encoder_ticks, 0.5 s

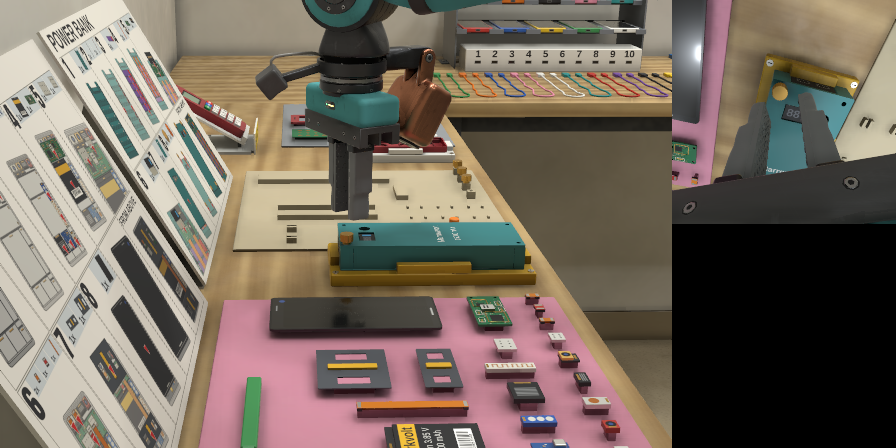R joints 12 14 88 0 77 126, 780 -158 905, 0 0 -100, 66 -75 0, 24. Camera 605 818 1208, 18 -93 -31, -98 -19 1
2189,2207,3054,2050,2928,3482,24

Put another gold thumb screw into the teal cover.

2284,2204,3018,2050,2965,2937,24
